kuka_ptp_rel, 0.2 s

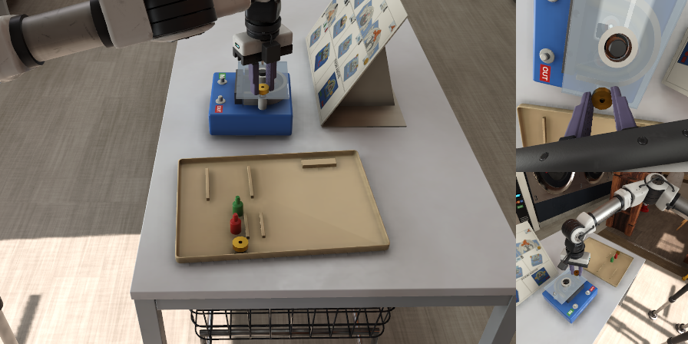R joints 14 106 -111 83 -71 71 138, 772 244 114, 0 1 -100, 97 26 0, 25. Torso joints 594. Base. Camera 534 -769 750, 17 75 -64, 98 -22 0

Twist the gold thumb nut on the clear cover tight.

PTP_REL {A1 -0.47, A2 1.22, A3 -1.50, A4 0.25, A5 1.34, A6 -1.13, A7 16.06}
GRIP(35.0)
